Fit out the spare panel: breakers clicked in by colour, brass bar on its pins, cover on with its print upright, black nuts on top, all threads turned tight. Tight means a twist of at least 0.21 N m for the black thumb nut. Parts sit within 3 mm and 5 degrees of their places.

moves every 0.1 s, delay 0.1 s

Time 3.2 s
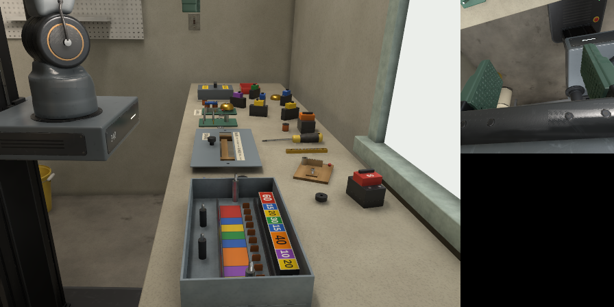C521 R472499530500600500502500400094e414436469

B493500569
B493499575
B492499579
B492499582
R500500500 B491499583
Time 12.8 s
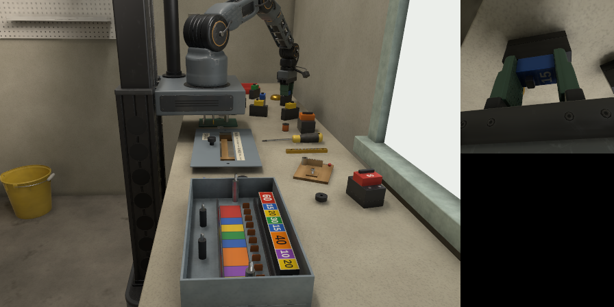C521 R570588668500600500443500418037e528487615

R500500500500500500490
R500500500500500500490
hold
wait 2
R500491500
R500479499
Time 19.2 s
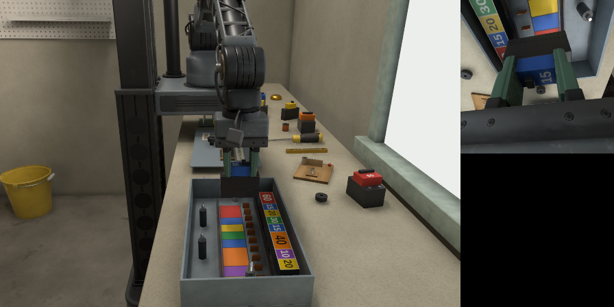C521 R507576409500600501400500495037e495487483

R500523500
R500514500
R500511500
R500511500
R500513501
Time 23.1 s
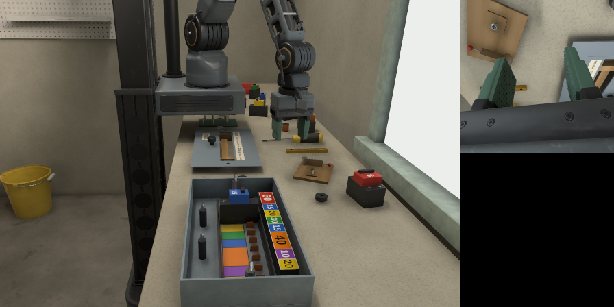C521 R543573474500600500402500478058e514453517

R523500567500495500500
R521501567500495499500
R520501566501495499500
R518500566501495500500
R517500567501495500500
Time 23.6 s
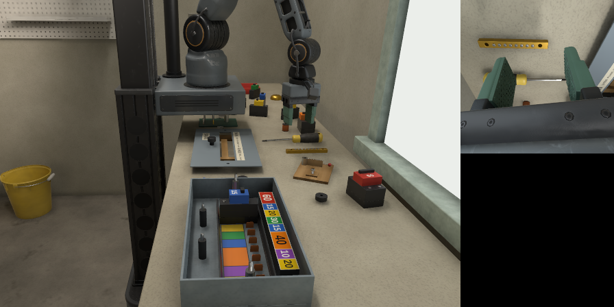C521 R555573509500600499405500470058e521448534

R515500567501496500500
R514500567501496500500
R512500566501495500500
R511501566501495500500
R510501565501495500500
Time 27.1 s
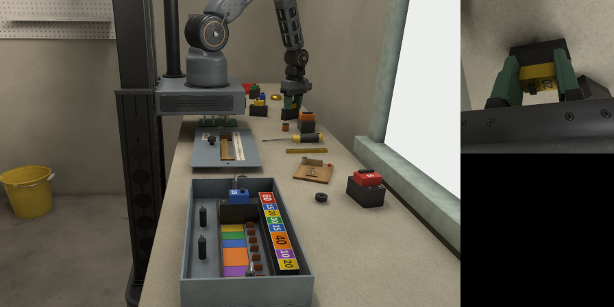C521 R566588604500600500414500449037e533461585

R500462499
R500451497
R500455487500501500500
R500467475500502500500
R501483459500503500500
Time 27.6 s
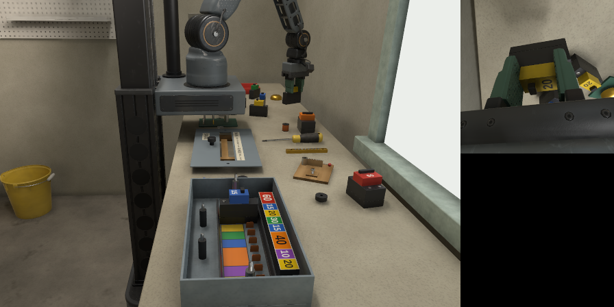C521 R566568600500600500413500450037e521448576

R501494448500504500500
R499500442500505500500
R499501441499505500500
R498501439499504500500
R497500438499504500500
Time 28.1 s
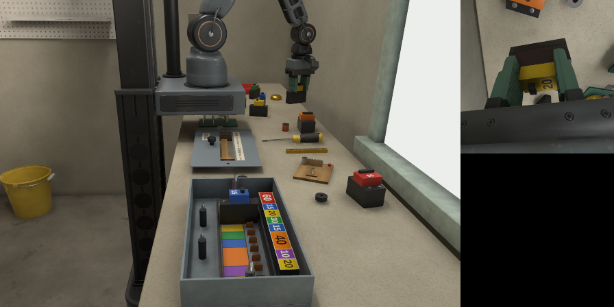C521 R566565573500600500410500457037e519444562

R496500437500504500500
R495500436499504500500
R494500435499504500500
R492500434499504500500
R491500434499504500500
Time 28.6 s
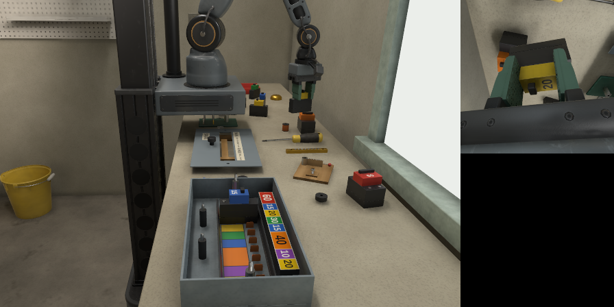C521 R563565540500600501407501464037e517443548

R490500434499504500500
R488500433499505501500
R486501432500505501500
R485500432500504500500
R484500432499504500500
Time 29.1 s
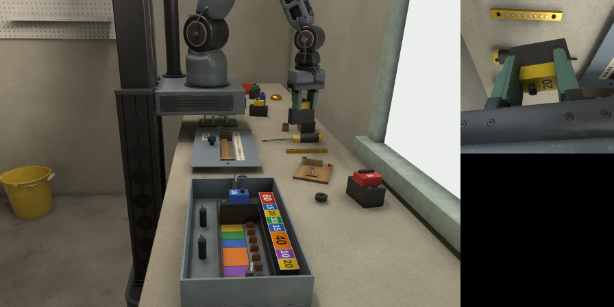C521 R556565505500600501404500471037e515446532

R482500432499504500500
R481500432499504500500
R478500433499504500500
R477500433499504501500
R475500433499504501500
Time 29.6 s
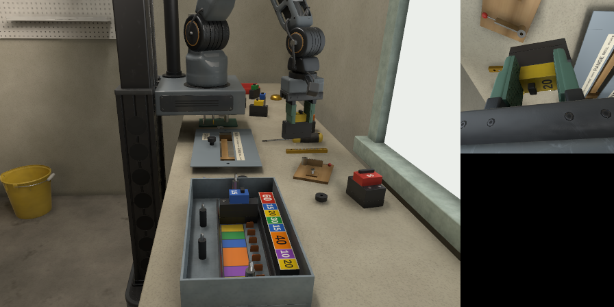C521 R545565471501600500402501478037e511453515

R474501434500504500500
R472501435500505500500
R471500435499505500500
R470500436499504500500
R468500437499504500500
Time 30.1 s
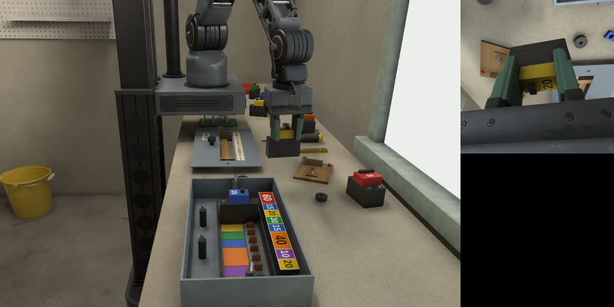C521 R530565437500600500401501486037e505465498

R466500439499504501500
R465500440499504501500
R466501444500504500500
R469501450500504500500
R477501465499503500500
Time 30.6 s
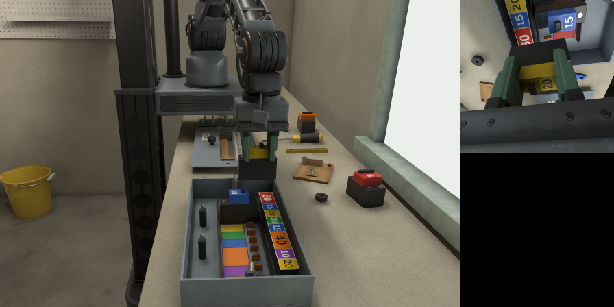C521 R512565407500600501400500493037e497488483

R486501480
R494500491
hold
hold
hold
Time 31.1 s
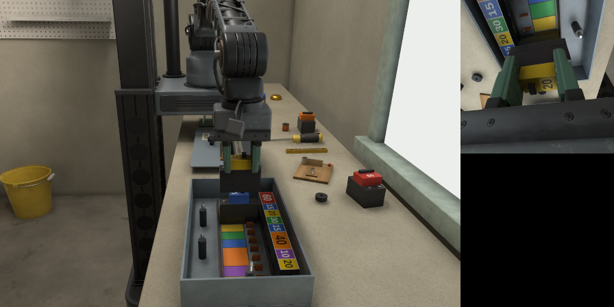C521 R507565399500600500400500495037e495495481

R501500500
R502502499
R502508500
R501516500
R500528500
R499536500
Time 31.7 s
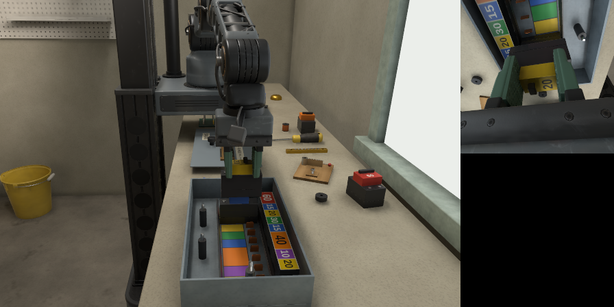C521 R508570399500600500400500495037e495499480

R500532501
R500522502
R500513502
R500511502
R500510500
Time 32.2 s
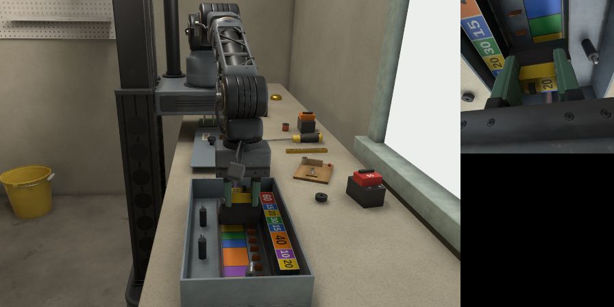C521 R507583400500600500400500495037e495506479

R500512500
R500513500
R501513500
R501514500
hold
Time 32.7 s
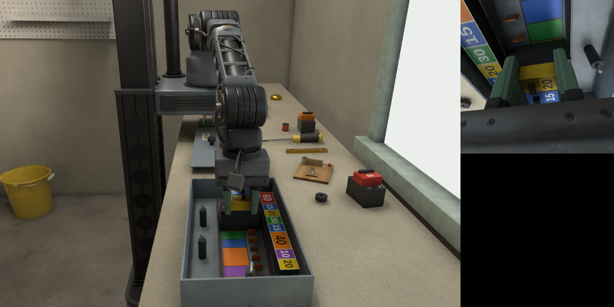C521 R507586400500600500400500495037e495510479

R501511500
R501507500
R501502500
R501498500
R501497500
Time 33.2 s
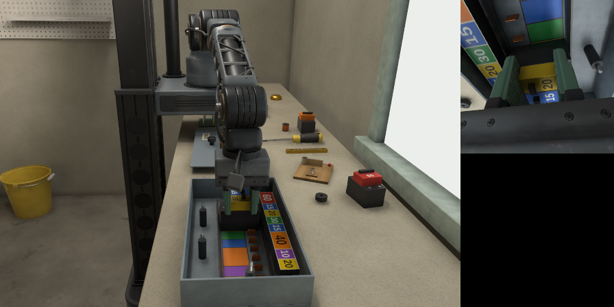C521 R507586400500600500400500495037e495508479

hold
hold
R501497500500500500514
hold
hold
hold
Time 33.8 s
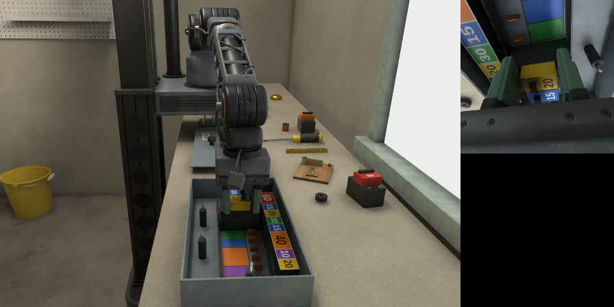C521 R508585400500600500400500495051e496507479

hold
hold
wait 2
R500487501500500500507
R502474503500499500500
R511468513500493500500
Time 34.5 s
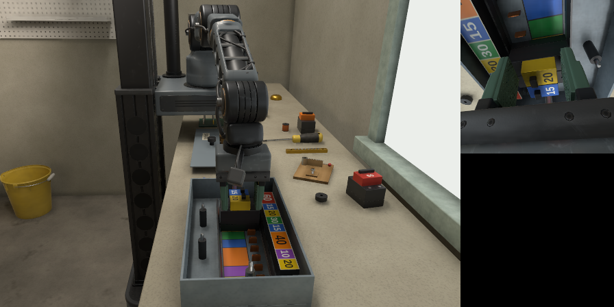C521 R508582400500600500400500495051e495506479

R520473526500486500500
R530483538500480500500
R535493547500476500500
R537500553501474500500
R536501555501474500500
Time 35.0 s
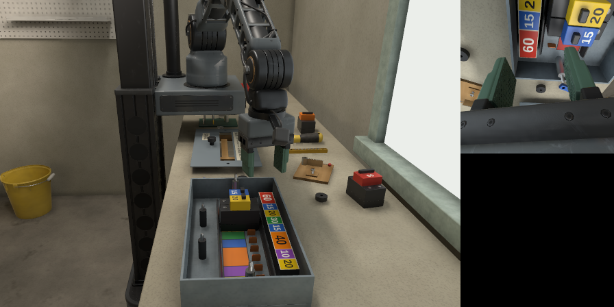C521 R523573420500600499409500460058e503477489

R535501557501474500500
R534500559501473500500
R533500562501473500500
R532500563500474500500
R530501564500474500500
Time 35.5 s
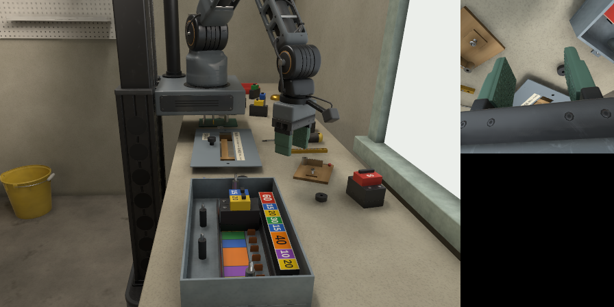C521 R541573451500600499438499422058e512462504

R528501566501474500500
R527501567501474500500
R526500568501474500500
R524500570501474500500
R522501571501474500500
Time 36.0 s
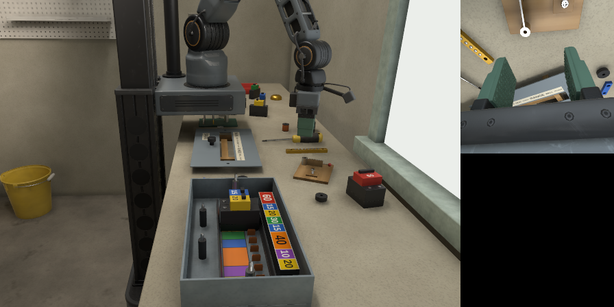C521 R556573486500600499481500402058e520454521

R520501572501474500500
R518500573501474500500
R515500575500474500500
R514501575500474500500
R512501576501474500500
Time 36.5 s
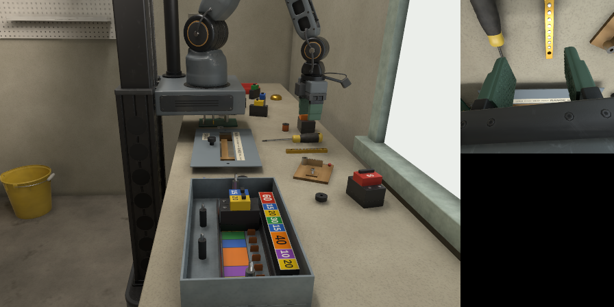C521 R565573525500600499528499404058e525449540

R510500576501474500500
R507500576501474500500
R506500577501474500500
R504500577501474500500
R501500577501473500500
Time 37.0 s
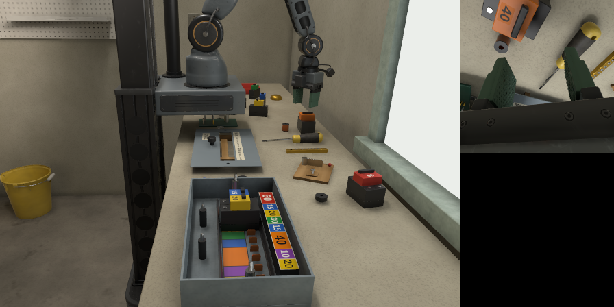C521 R569573564500600499569499428058e527448561

R499501577501473501500
R497501576501474501500
R495500576501474500500
R493500576501474500500
R490500575500474500500
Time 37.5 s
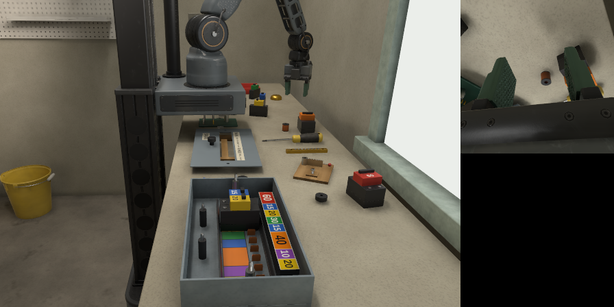C521 R567573604500600500595500469058e525452580

R489500574500474500500
R486500573501474500500
R484500572501474501500
R483500570501474501500
R481500569500474500500
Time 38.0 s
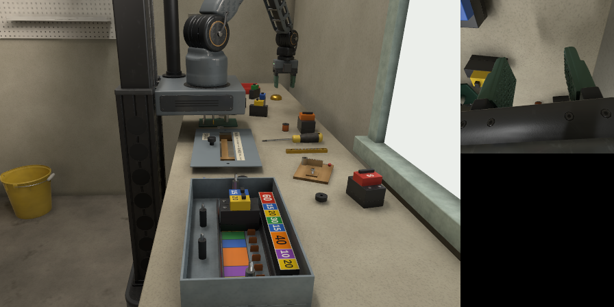C521 R559573641500600500599500516058e521459599

R479501568500474500500
R477501567501474500500
R476500565501474501500
R475500562500474500500
R474500560500474500500
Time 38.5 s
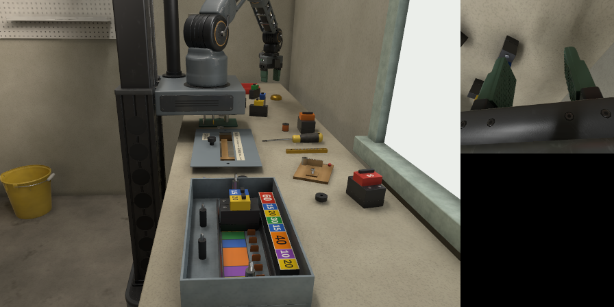C521 R548573675500600499580500560058e515472615

R472501558501474500500
R472502555501474500500
R473504549500476500500
R481506535500483500500
R489508520501490501500
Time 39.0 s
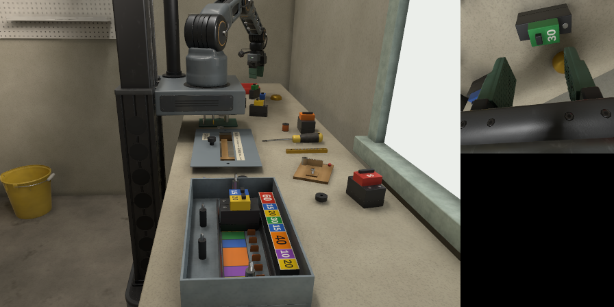C521 R534574701501600499548500588058e508492628

R496505509
hold
hold
hold
R501505499500506500500
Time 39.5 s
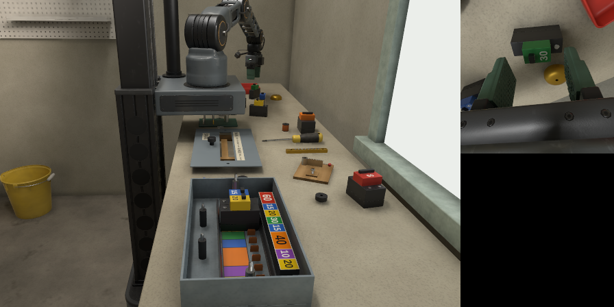C521 R533576704500600500545500589058e508495629

R501512498500510500500
R501523499500508500500
R500528500500503500460
R500526500500501500460
R500517500500500499460
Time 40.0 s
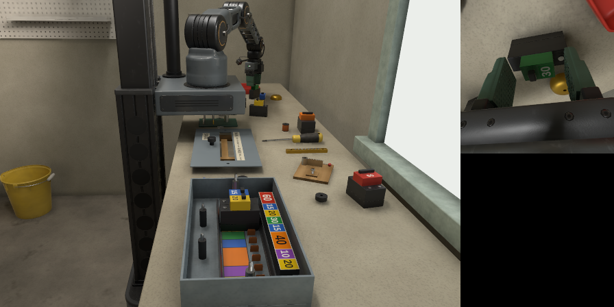C521 R533586703500600500554500584055e508502630

R500508500500500499460
R500502500500500500460
R500499500500500500462
hold
hold
hold
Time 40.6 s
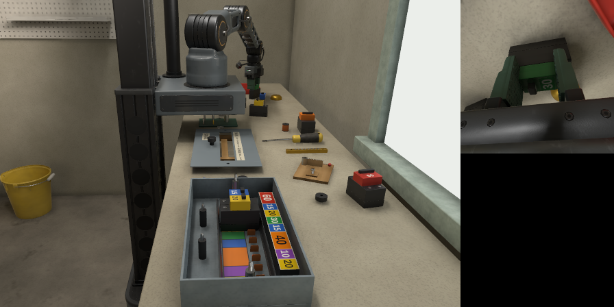C521 R533588703500600500554500584037e508503630

hold
hold
R501499500
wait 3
R499489499
R500477499
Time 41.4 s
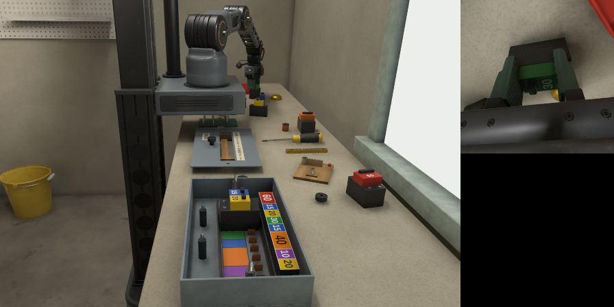C521 R533587703500600500554500584037e508502630

R500458500
R500449499
R500453500
R500468499
R500485500
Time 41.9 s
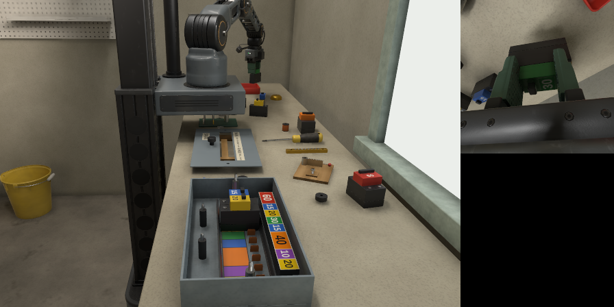C521 R534566703500600500554500584037e507489627

R500495500
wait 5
R500500500
hold
hold
hold
B499500502
B495500508
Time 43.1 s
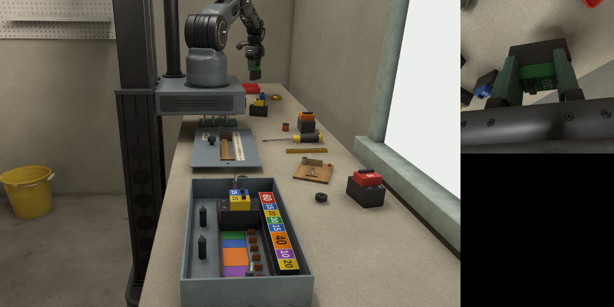C521 R533565703500600500554500584037e507489627

B490500517
B484500528
R498499500 B479499537
R498499500 B474499546
B469498552
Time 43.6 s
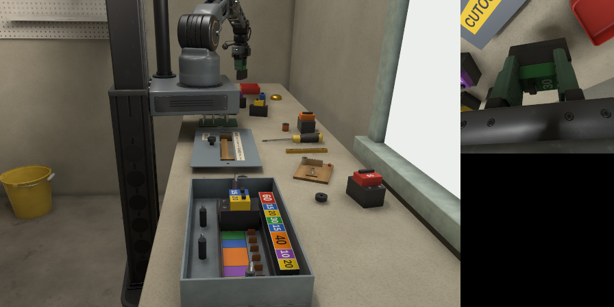C521 R508565708500600500544500590037e490489629

B465498558
R499499499 B461498564
B458497570
R499500500 B455497576
B453496580
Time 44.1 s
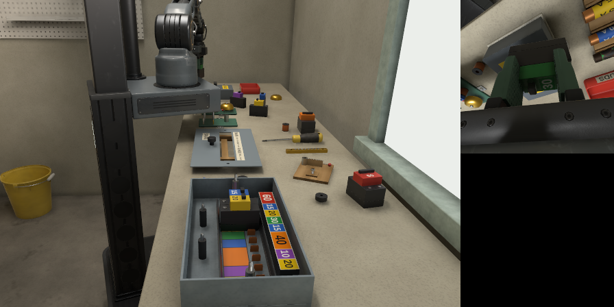C521 R449565709500600500521500598037e451489628

B451496581
R500498499 B450496582
B450496582
B450496583
B451496582
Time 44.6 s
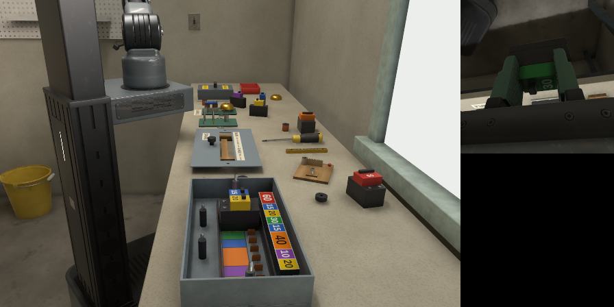C521 R377565690500600500491500600037e404489613

B452496579
B455496575
R501500500 B457497570
B460497565
B464497559
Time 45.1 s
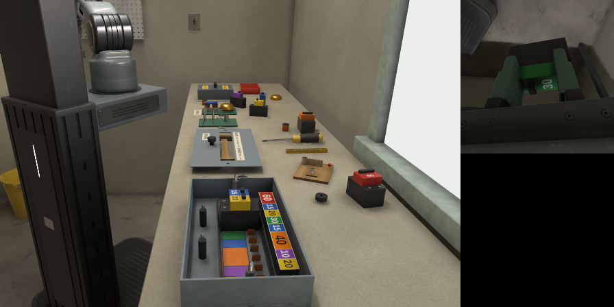C521 R321565655500600500464500593037e368489588

R501499500 B469498553
B473498543
B477499536
B482499529
R501500501 B488499520
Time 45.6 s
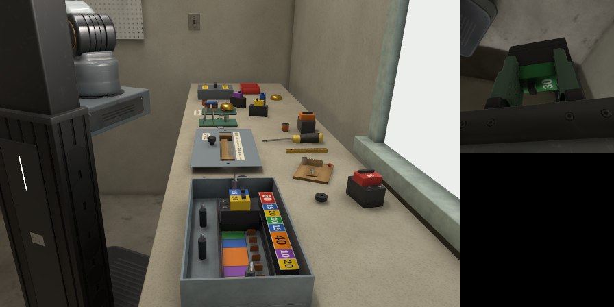C521 R294565628500600500450500587037e350489570

B494499512
R502500502 B499499503
R501499501 B500499495
B500499485
B500499474
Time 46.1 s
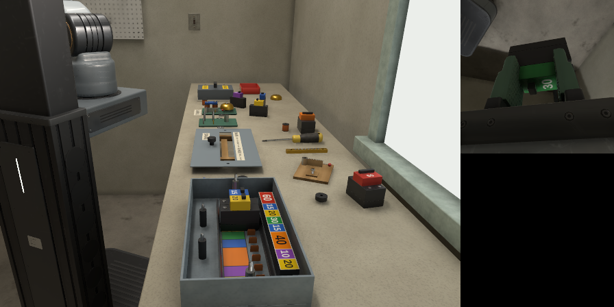C521 R294565627500600500450500587037e350489568

R501499500 B500499464
R502500501 B499499457
B499499449
B499499441
R501500501 B499499434
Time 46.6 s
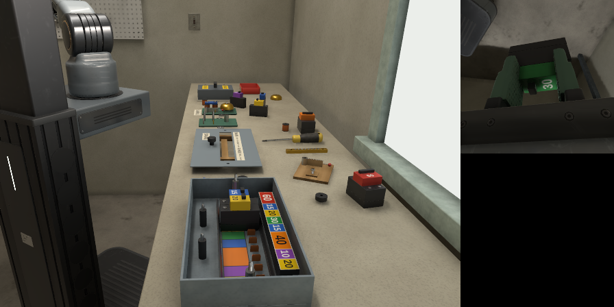C521 R317565642500600500465500594037e362489575

B499499429
R501499500 B498499424
B498499421
B498499417
B498499415
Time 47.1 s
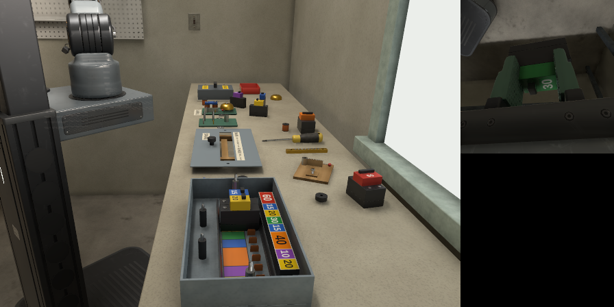C521 R359565658500600500492500600037e383489581

B498499414
B498499414
B498499415
B497499418
B497499421
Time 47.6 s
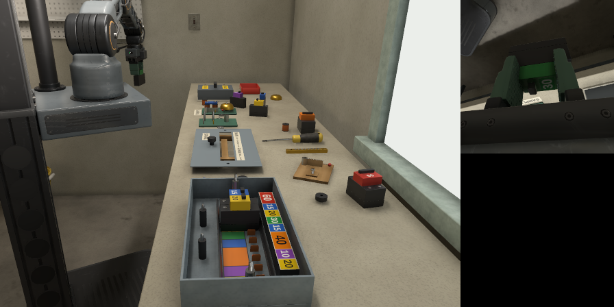C521 R408565662500600500523500597037e408489581

B498499425
B498499430
B498499438
B498498445
R499499500 B498498451
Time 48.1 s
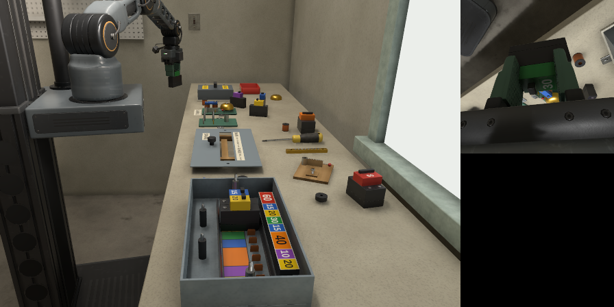C521 R446565653500600500546500589037e427489575

B498498459
B498498468
R499500500 B499498478
R499500500 B499498487
R498499500 B501498496
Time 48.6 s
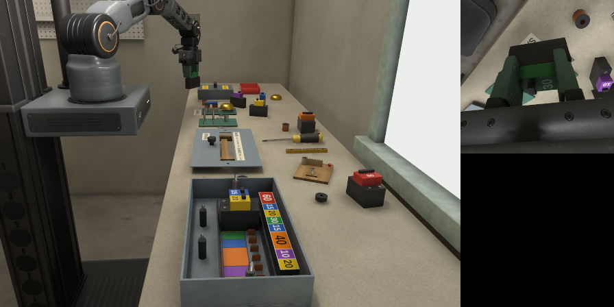C521 R462565647500600500555500584037e434489571

B507498501
R500499500 B519498506
B531499512
B543500521
B552500524
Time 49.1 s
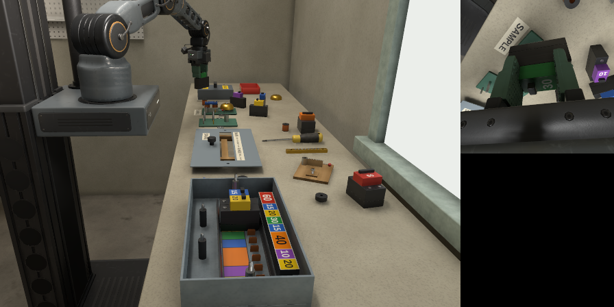C521 R474565648500600500555500583037e446489572

R500500501 B559501524
B564502525
B567502526
B567503523
B565503521
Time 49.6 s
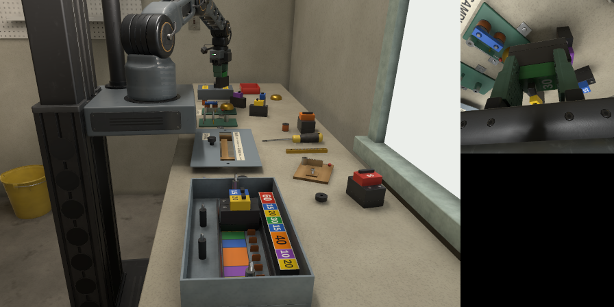C521 R498565655500600500550500586037e475489577

B560503518
R500499499 B553503514
R500499499 B544502511
B534502508
B521502504
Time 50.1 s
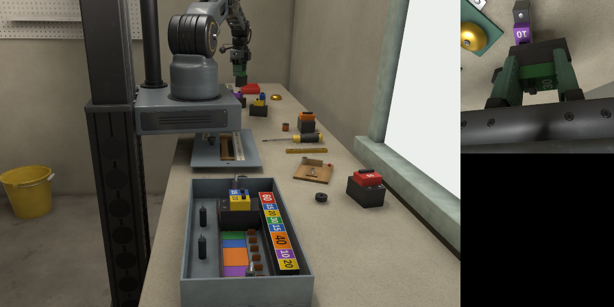C521 R517565661500600500546500589037e497489583

B509502502
hold
hold
hold
hold
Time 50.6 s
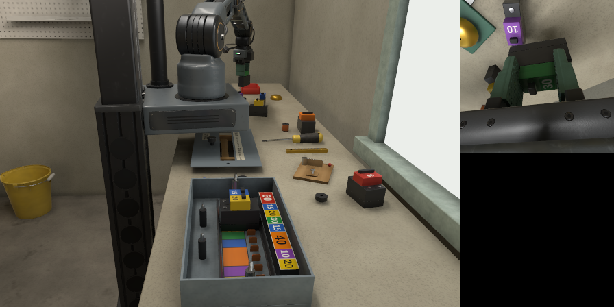C521 R518565662500600500546500589037e499489583

hold
hold
R504499495500502500500 B500500500
R510499489500506500500
R522499476500514500500
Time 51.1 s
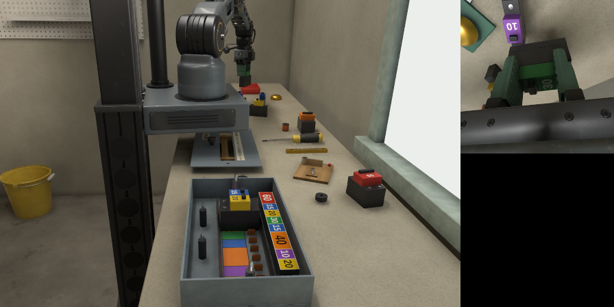C521 R520565660500600500549500587037e500486582

R533500464500521500500
R539500454500525500500
R539499449500526500500
R537499445500526500500
R536500443500527500500
